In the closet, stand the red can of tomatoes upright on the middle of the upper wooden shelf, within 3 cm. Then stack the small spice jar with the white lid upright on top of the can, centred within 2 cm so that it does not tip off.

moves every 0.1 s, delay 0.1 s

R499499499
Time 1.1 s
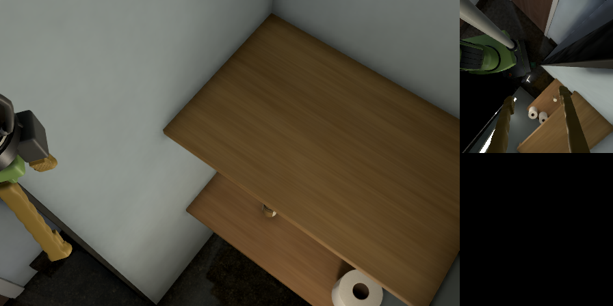C564 R448627291500600500470500595096e417581153

R498501500
R498505500e495502512
R498510500e495508512
R498514500e495513512
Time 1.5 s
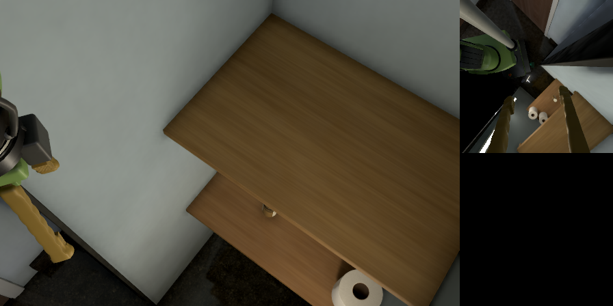C564 R448630291500600500470500595096e417583153

R498518500e495516511
R497523500e495518511
R497526500e495518510
R498524500e495517510
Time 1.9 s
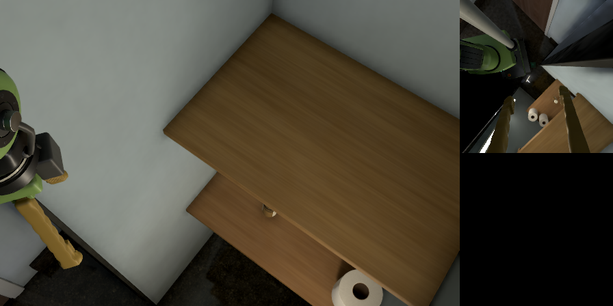C564 R448640291500600500470500595096e417592153

R498520500e495517511
R498519500e495517511
R498518500e495517511
R498519500e495517511
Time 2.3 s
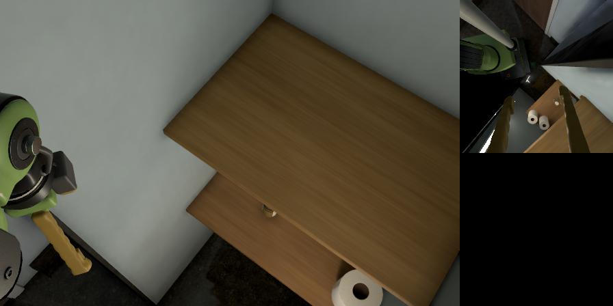C564 R448649291500600500470500595096e417601153

R498521500e495517511
R498519499e495517511
R498519499e495517511
R498519500e495517511
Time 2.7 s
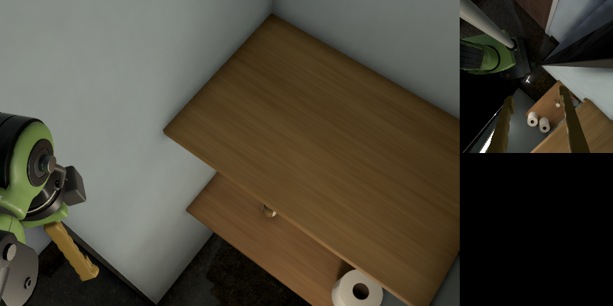C564 R448658291500600500470500595096e417610153

R498519500e495517511
R498519500e495517511
R499519500e495517511
R499520500e495517511
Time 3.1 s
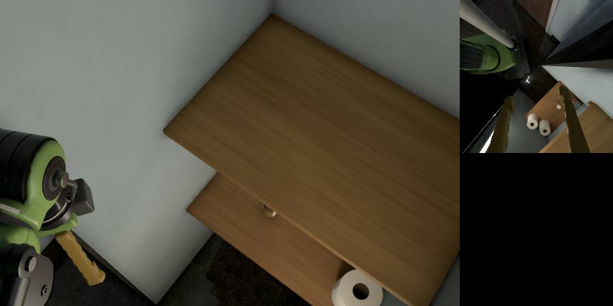C564 R448667291500600500470500595096e417619153

R498520500e496517510
R498519500e496517510
R498519500e496517510
R498519500e496517510
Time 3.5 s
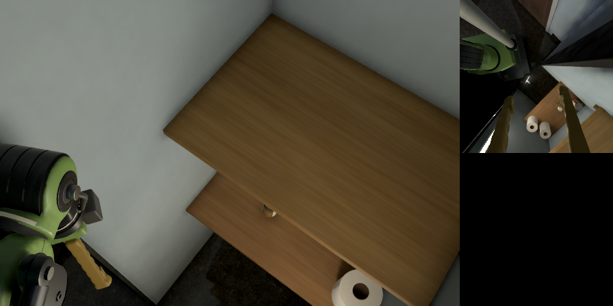C564 R448678291500600500470500595096e417628153

R498517500e496517510
R498512500e496516511
R498507500e496509511
hold
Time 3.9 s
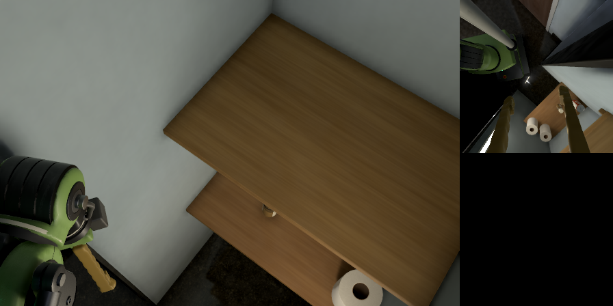C564 R448682291500600500470500595096e417636154

hold
hold
hold
hold
R502506503500498498500
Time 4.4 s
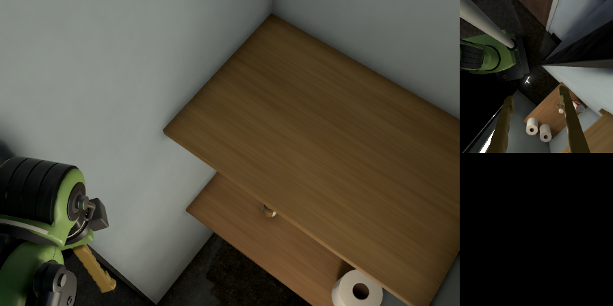C564 R448682291500600500470500595096e417635154

R507513508501496496500
R512522513502493495500
R516529517503490493500
R521535522504488491500
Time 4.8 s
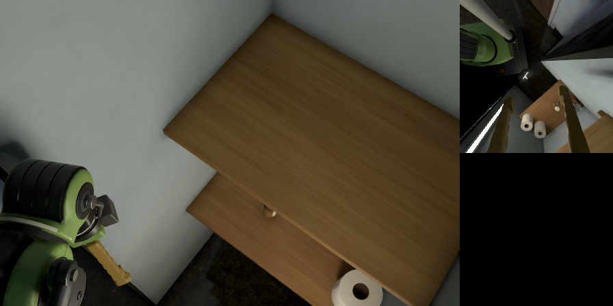C564 R453692296507600503460500592096e417635156

R523539525505487491500
R523540525505487491500
R523539525506486491500
R524539525507486491500
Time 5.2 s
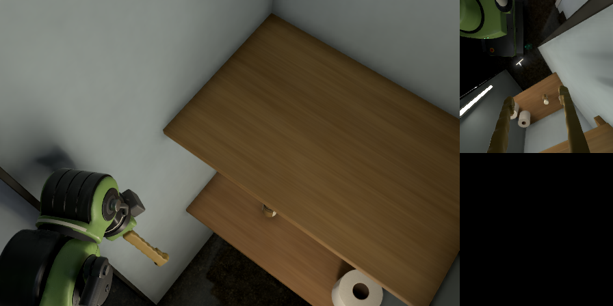C564 R464709308518597513442500582096e418633161

R524540525507486491500
R523540526507486492500
R523539526508487492500
R523538526508487493500
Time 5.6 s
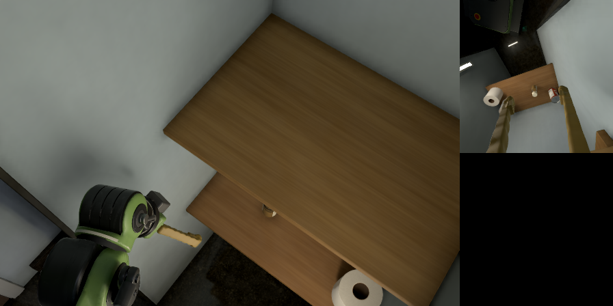C564 R476728319526593528426500568096e418631169

R522538526508486494500
R523539527508486494500
R523538526509487494500
R522538528509487495500
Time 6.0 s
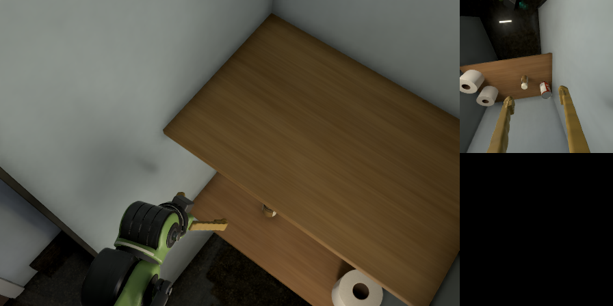C564 R487745331526586545414500551096e421630184

R522536528508487496500
R523536529507487496500
R523535530507487497500
R522534531506487498500
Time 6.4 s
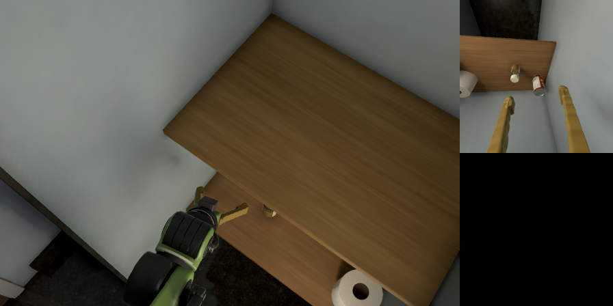C564 R499764346519577561404500530096e431630206

R522533533505487499500
R522531535504488499500
R522528537502488499500
R521524540499489500500
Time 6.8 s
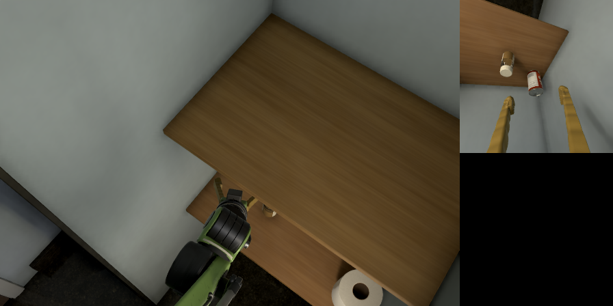C564 R509778362508574567401500511096e447637230

R521522542498490500500
R515520539497492500500
R511519534497495500500
R505516524
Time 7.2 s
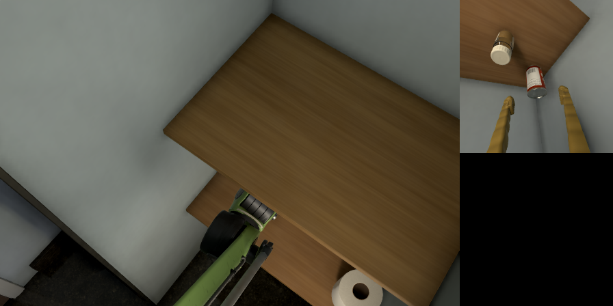C564 R515786377501576565400500501096e458647247

R501513515
R499506507
hold
hold
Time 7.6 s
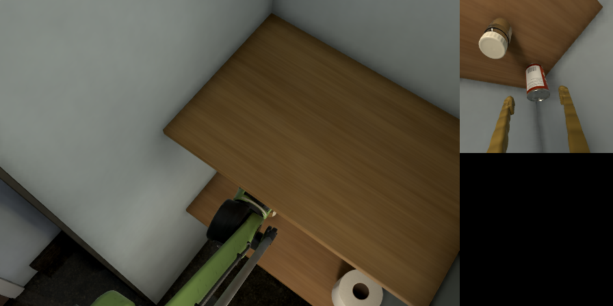C564 R516790381500576564400500501096e460650251

hold
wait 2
R498498499
hold
R499498500
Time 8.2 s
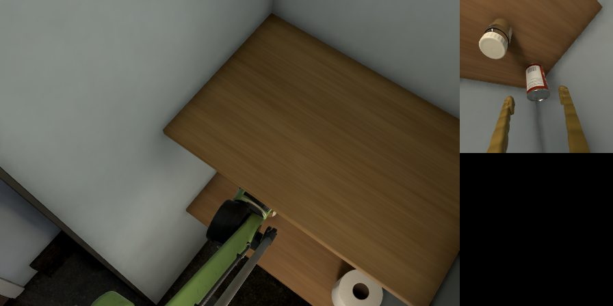C564 R516790381501576564400500501096e460650251

hold
hold
R499505504501499500496
R498512509503499500500
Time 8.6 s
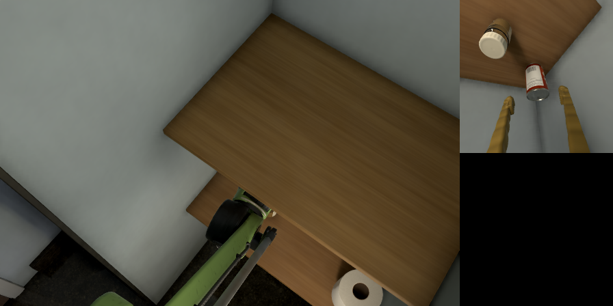C564 R516790382500576565400500500096e460651252

R498519515504500500500
R498523520505500500500
R499526524504500500500
R499524525
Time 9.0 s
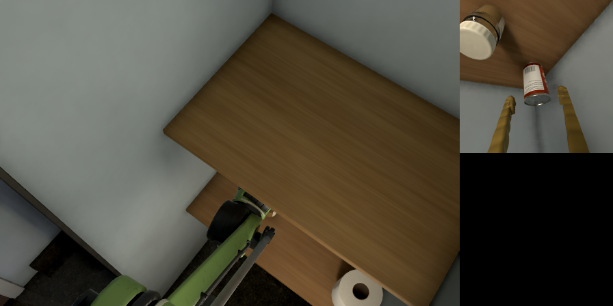C564 R515799389500572569400500500092e465659262

R499519521501500500500
R499515516
R499510512
R499508509
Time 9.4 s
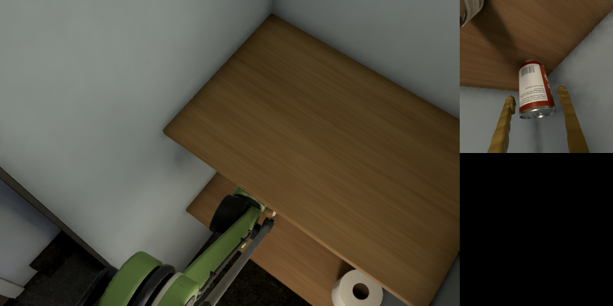C564 R515808399500571570400500500092e467666269

R499504504
hold
hold
R500499500500500500460
